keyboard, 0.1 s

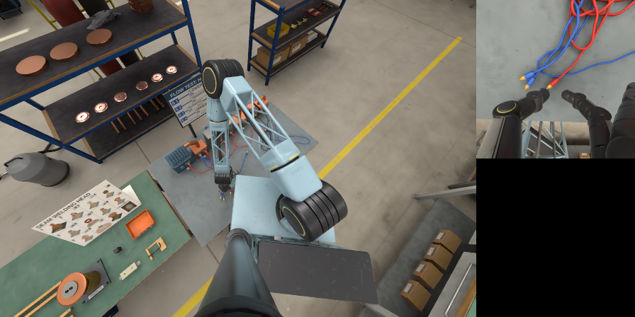R -62 1075 234, 5 100 2, 73 -5 68, 22, tips 0 -23 176, 30 125 157, 0 21 178, -30 125 157. Base. Head 5 68. Camera 1180, 0 92 38, 100 0 0

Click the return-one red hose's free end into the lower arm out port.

> d2 f4 s5 e7
